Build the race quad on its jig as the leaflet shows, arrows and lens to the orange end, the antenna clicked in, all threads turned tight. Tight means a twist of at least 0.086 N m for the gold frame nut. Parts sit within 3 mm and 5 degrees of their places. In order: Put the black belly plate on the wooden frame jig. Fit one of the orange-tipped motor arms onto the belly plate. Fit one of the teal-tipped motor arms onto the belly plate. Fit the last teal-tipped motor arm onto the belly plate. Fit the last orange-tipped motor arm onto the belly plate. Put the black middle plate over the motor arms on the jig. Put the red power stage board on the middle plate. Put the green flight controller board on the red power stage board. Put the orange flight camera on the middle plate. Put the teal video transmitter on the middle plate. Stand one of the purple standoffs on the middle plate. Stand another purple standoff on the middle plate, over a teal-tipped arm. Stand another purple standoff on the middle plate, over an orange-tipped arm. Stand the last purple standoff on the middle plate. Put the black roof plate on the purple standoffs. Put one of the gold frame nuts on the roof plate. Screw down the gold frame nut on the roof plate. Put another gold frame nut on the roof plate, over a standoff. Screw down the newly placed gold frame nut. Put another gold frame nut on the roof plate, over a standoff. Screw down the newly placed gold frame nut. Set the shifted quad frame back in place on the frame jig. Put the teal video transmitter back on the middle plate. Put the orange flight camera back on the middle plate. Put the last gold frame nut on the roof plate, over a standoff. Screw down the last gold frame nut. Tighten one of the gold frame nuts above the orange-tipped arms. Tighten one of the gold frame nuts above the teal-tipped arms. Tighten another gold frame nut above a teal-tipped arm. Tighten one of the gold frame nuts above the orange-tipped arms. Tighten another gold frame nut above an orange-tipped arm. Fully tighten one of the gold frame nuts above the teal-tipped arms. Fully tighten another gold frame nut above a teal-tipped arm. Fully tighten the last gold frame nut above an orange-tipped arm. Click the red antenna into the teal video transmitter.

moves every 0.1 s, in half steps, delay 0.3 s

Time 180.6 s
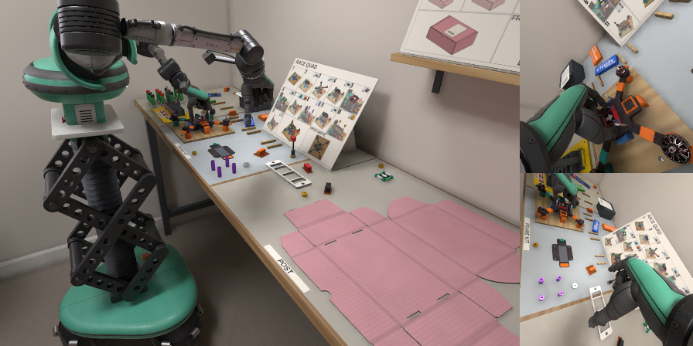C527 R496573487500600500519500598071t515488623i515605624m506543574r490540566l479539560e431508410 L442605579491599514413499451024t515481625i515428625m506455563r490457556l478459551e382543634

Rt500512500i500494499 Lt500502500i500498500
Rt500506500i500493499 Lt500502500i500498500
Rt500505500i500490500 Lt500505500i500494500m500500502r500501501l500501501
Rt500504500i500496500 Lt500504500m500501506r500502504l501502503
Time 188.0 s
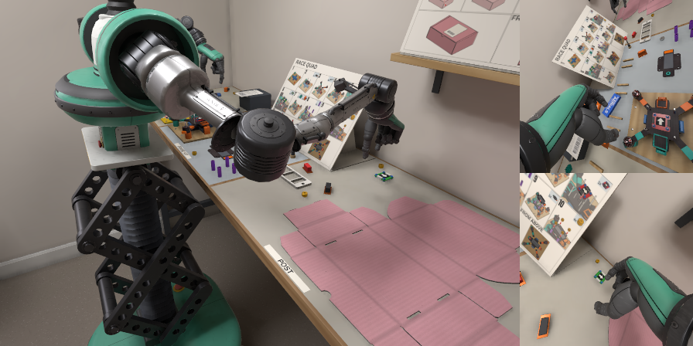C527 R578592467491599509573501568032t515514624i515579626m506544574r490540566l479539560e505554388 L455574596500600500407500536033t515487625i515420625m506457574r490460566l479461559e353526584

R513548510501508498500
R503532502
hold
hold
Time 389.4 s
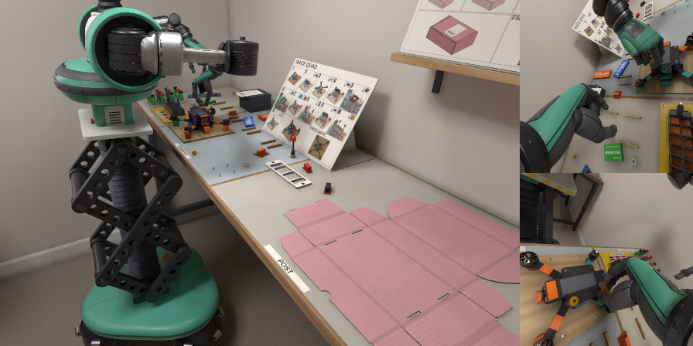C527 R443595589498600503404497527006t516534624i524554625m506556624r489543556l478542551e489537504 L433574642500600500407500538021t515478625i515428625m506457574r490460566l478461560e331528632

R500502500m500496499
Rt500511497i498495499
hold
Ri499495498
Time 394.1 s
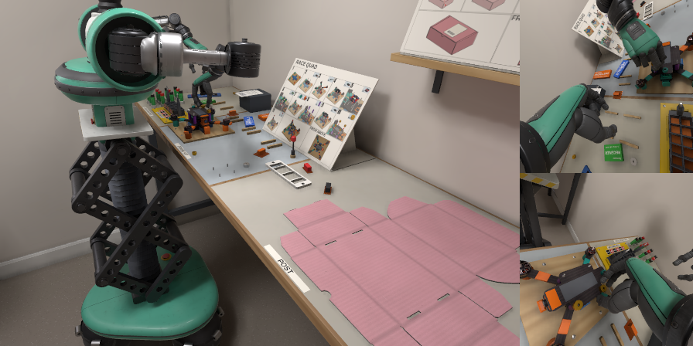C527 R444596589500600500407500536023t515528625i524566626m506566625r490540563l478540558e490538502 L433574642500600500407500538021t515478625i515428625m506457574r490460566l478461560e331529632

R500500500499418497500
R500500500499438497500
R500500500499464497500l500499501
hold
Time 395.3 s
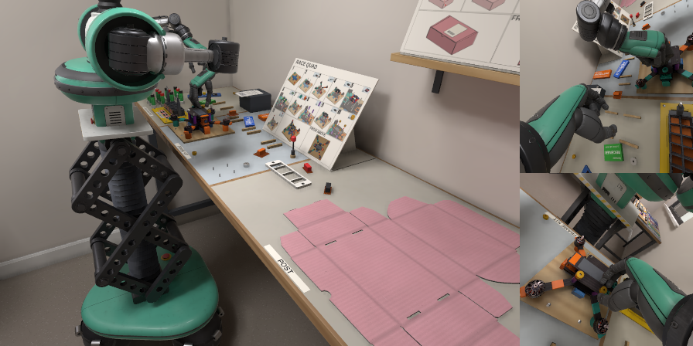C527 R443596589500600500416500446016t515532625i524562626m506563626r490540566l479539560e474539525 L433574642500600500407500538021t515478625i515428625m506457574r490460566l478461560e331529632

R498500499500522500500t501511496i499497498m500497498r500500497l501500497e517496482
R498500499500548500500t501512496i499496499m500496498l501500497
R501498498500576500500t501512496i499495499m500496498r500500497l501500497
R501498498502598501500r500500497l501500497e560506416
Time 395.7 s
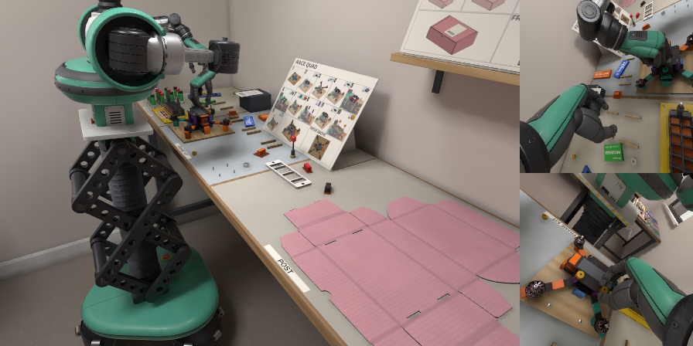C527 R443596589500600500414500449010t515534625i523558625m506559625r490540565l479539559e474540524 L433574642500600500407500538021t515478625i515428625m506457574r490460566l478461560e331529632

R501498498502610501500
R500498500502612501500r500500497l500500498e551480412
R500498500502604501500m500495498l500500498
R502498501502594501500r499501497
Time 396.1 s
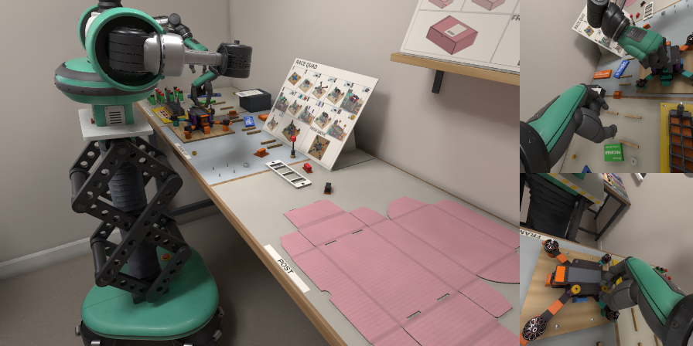C527 R443596589501600500400501506007t514536624i523557625m506559624r491540561l480539555e484540513 L433574642500600500407500538021t515478625i515428625m506457574r490460566l478461560e331529632

R502498501502586501500l500501498
R500498500500580500500
R498498499500576500500e504480488
R498500499500580500500t502509497i499495498r500501499l500501499e501540489
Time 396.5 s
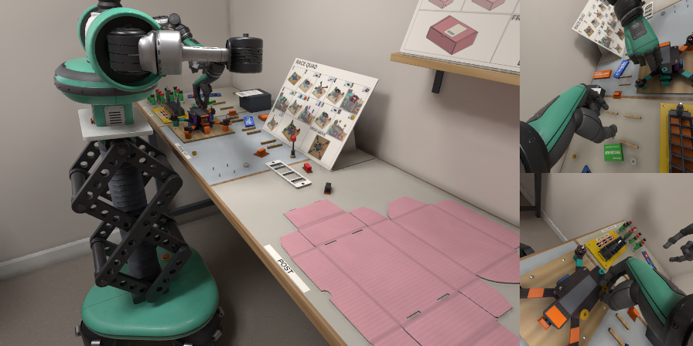C527 R443597589500600500431500572007t515536624i523558625m506559624r490541558l479539553e492534498 L433574642500600500407500538021t515478625i515428625m506457574r490460566l478461560e331529632

R500500500500590500500e494578499
R503500499500602500500
R500498500501610498500r500501499l500501499
R499498502501612498500
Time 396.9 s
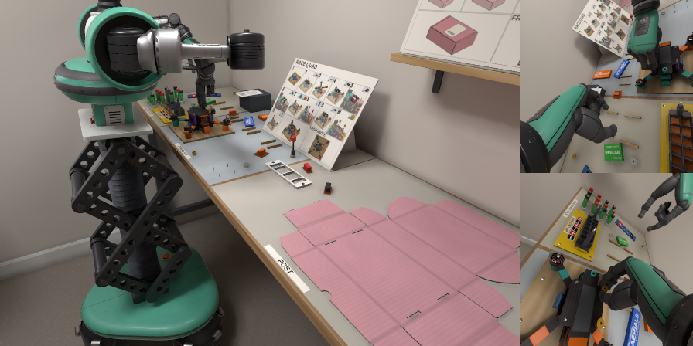C527 R443596588500600499482501598007t514536624i523557625m506559624r490541557l478541551e493532494 L433574642500600500407500538021t515478625i515428625m506457574r490460566l478461560e331528632

R500500500501612498500e454530582
R498500499498604499500
R499498497498584499500
R499498497498558499500
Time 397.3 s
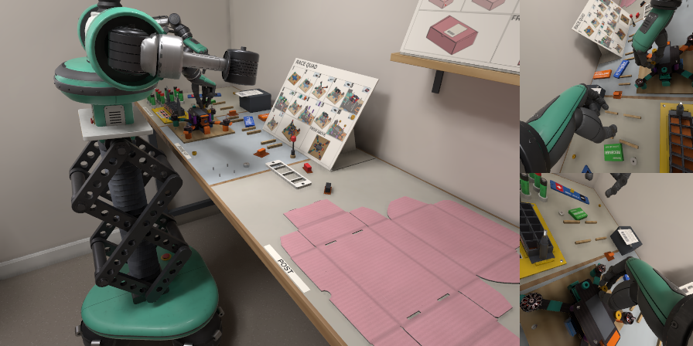C527 R443596589499600501557500582007t515536624i524557625m506559624r490542556l478542551e489543502 L433574642500600500407500538021t515478625i515428625m506457574r490460566l478461560e331528632

R499500497498528499500t503507498m500496498r500501500
R499500497498508499500t502506499i499496499m500497499
Rl500500501
hold
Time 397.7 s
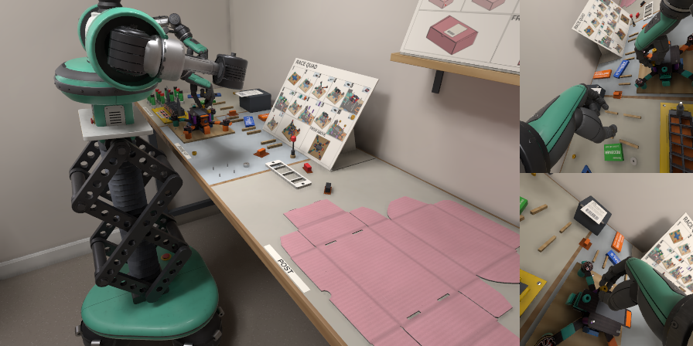C527 R443596589500600501591500541007t515536624i524557625m506559624r490542556l478542550e479549515 L433574642500600500407500538021t515478625i515428625m506457574r490460566l478461560e331529632

R501498498t501504499i499497499m500498499
R502496501t500501500i500499500m500499500l500500499
R502496501500492500500t500499500i500501500m500501500
R502496501500472500500t500499500i500502500m500502500e520482483
R502498501500444500500t500498499m500502499
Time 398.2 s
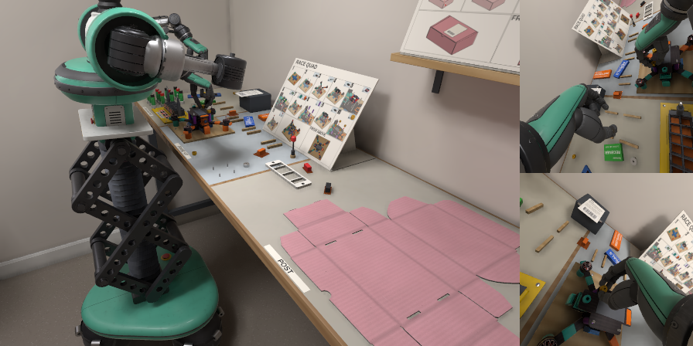C527 R443596589500600500591500540008t516536624i524558625m507559625r490543556l478542551e479549516 L433574642500600500407500538021t515478625i515428625m506457574r490460566l478461560e331529632

R503500499500416500500t500498500i500503500m500503500
R501498498500396500500t500495499i500505500m500504500r500498502l500500501e551468421
R501498498500388500500t500495500m500503501r500499503l501498505
R501498498499390502500t500497500i500503500r500498507l501498504
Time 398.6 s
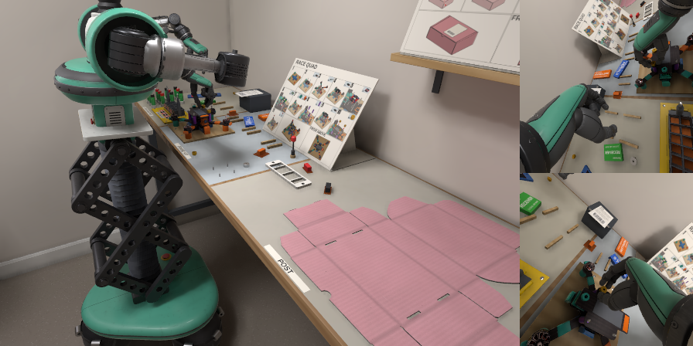C527 R443596589500600500581500559012t516533625i524560625m507561625r490543556l478542550e482546512 L433574642500600500407500538021t515478625i515428625m506457574r490460566l478461560e331529632

R501500498499398502500r500500505l501498506e525466448
R500500500501404503500m500501500r500500502l500500503e516454470
R502498501501410503500r500500502l500500503
R502496501504416502500
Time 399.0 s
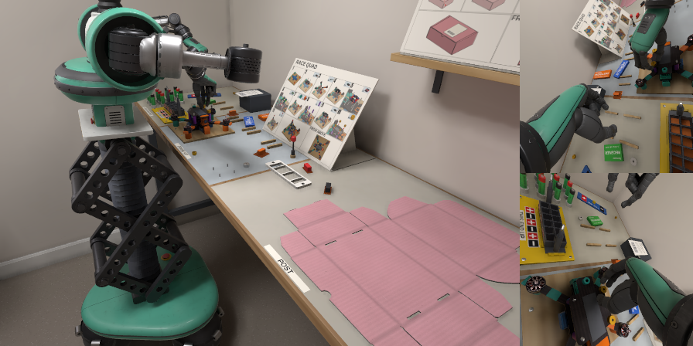C527 R443596589501600499516501599022t515528624i524565625m507565625r490541560l478540554e491540497 L433574642500600500407500538021t515478625i515428625m506457574r490460566l478461560e331529632

R500498500501416503500r500500502l501500502
R499500502499412502500r500500502
R499500502499408502500
R500500500502400501500r500499501
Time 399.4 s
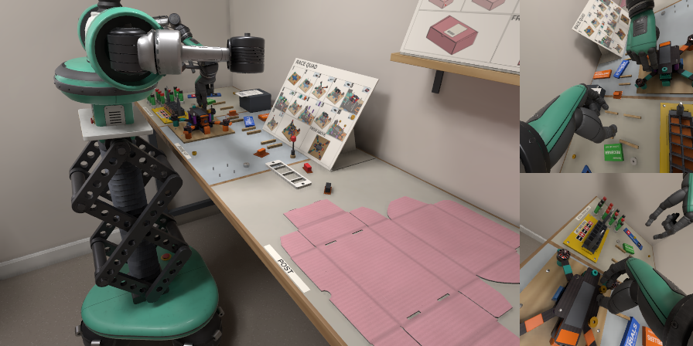C527 R443596588501600500451501587022t515528624i524565625m507566625r490541564l478539558e493534494 L433574642500600500407500538021t515478625i515428625m506457574r490460566l478461560e331528632

R497498501502394501500r500499501
R497498501500390500500
R497500501500390500500
R499500502500406500500e443484581
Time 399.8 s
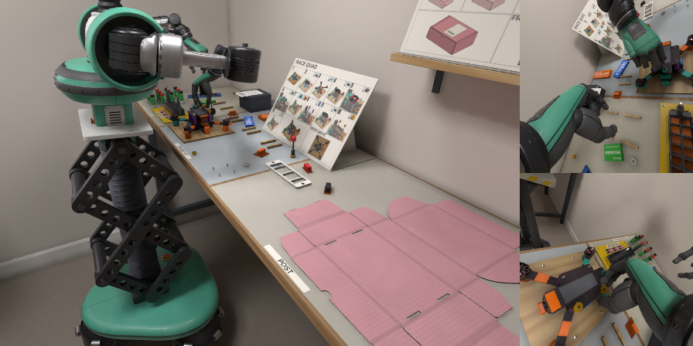C527 R443596589500600500407500538022t515528624i524565625m507566625r490541565l479540559e489542503 L433574642500600500407500538021t515478625i515428625m506457574r490460566l478461560e331528632

R499500502499428497500
R500498500499458497500
R501498498
hold
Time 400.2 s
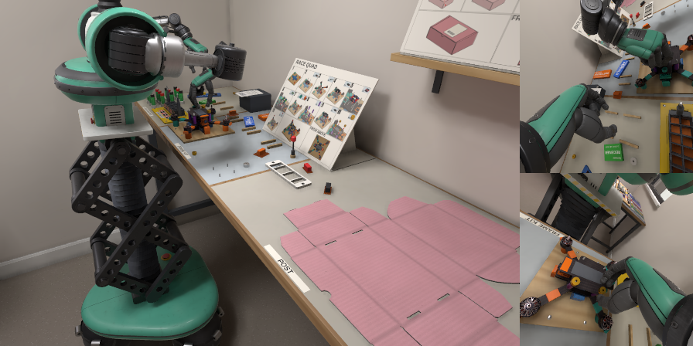C527 R443596589499600500407499463022t515528624i524565625m507566625r490540566l479540559e477542520 L433574642500600500407500538021t515478625i515428625m506457574r490460566l478461560e331529632

hold
R500502500t500502500i500498500m500498500
R500504500t500505500i500495500m500495500
Ri500495500
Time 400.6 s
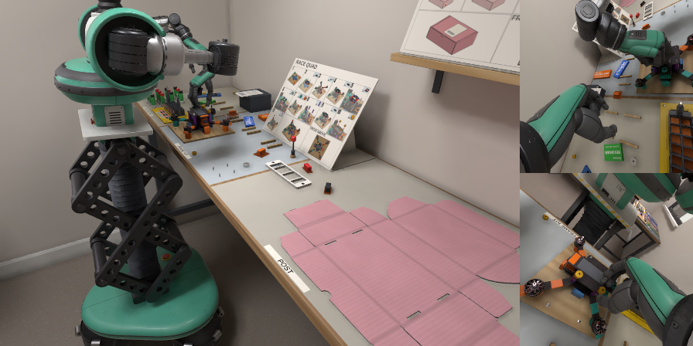C527 R443596589499600500416499446022t515528624i524565625m507566625r490540566l479540559e474541525 L433574642500600500407500538021t515478625i515428625m506457574r490460566l478461560e331529632

Rt499504500i500495500m500495500
R500500500t499500500
R498500499500504500500t500504498i500499499m500499499r500500499
R498500499500522500500t501508497i499498498m499498498r500500497l500500498
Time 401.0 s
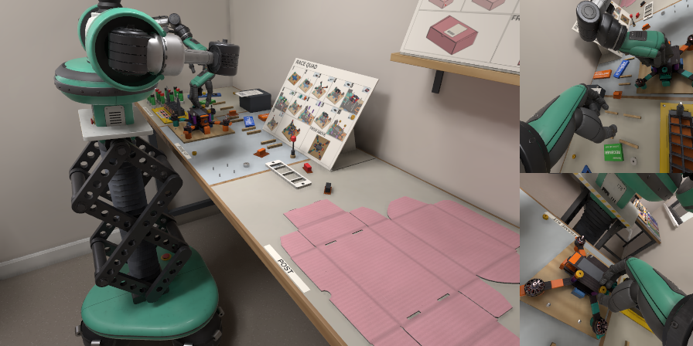C527 R443596589500600500416500447015t516531624i524561625m507562625r490540566l479540559e474541525 L433574642500600500407500538021t515478625i515428625m506457574r490460566l478461560e331529632

R500500500500546500500t501508498i499498499
R501500498500576500500t500504499i500499500m500499500r500500497l500500497e549508438
R499500497500600500500t501504499i500498500r500500497
R500500496502610501500t501505499m500499500r500500497l501501498
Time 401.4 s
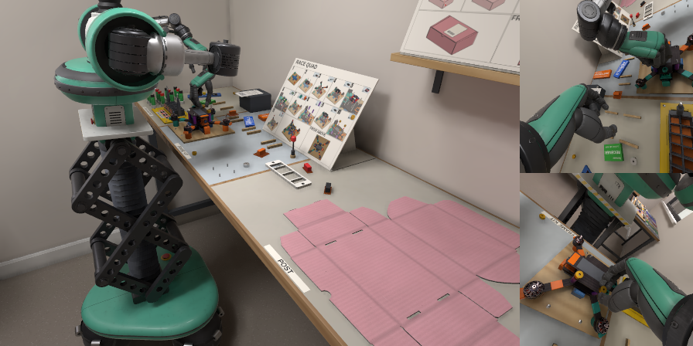C527 R443596589500600500412500452010t515533624i523558624m506559624r490540565l479540559e475541523 L433574642500600500407500538021t515478625i515428625m506457574r490460566l478461560e331529632

R501500498502610501500t502506499i499497499m500498499r500500497l501501498e551494407
R501498498502604501500t502507498m500497499r500500497l500501498
R500498500500596500500t502508498i499496499m500496498l500500498
R500500500500592500500t502507498r500501498l500500498
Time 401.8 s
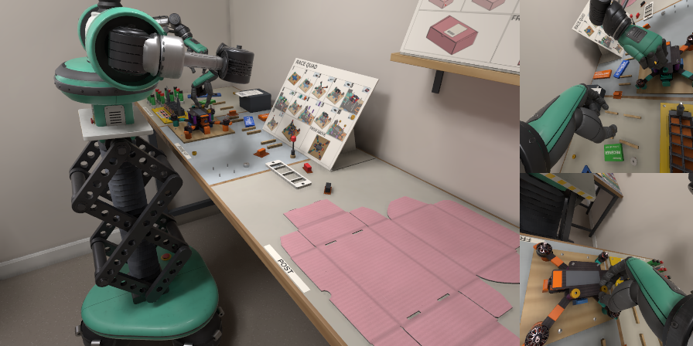C527 R443597589500600500401501517009t514535623i524558625m506559624r490540561l479540556e486543508 L433574642500600500407500538021t515478625i515428625m506457574r490460566l478461560e331528632

R498500499503588499500t502508498i499494498m500495498l500501498e511484470
R499500497503586499500r499501499e504516480
R500500500500590500500r499501499l500501499
R500500500500596500500
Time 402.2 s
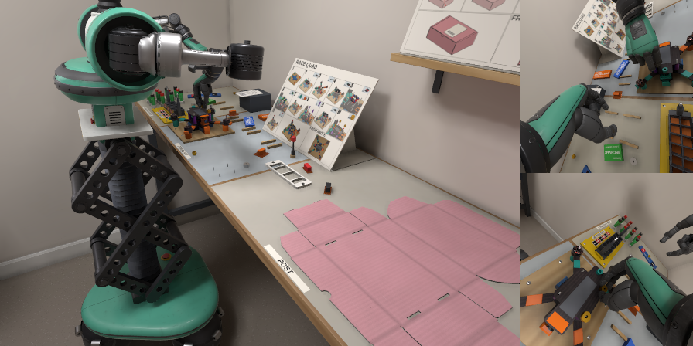C527 R443597589500600499438501578008t515536624i523558625m506558624r491540558l479541553e492537495 L433574642500600500407500538021t515478625i515428625m506457574r490460566l478461560e331529632

R499498502500602500500
R499500502500608500500r500501499
R499498502501612498500
R499498502499612497500e448532586
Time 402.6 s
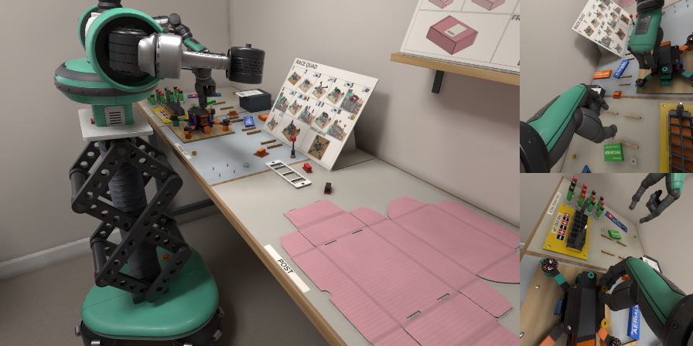C527 R443596589500600500499500600007t515535624i523558625m506558624r490542557l478542551e492541494 L433574642500600500407500538021t515478625i515428625m506457574r490460566l478461560e331529632

R500498500498598499500
R500498500498574499500
R498498499498544499500
R499498497498518499500
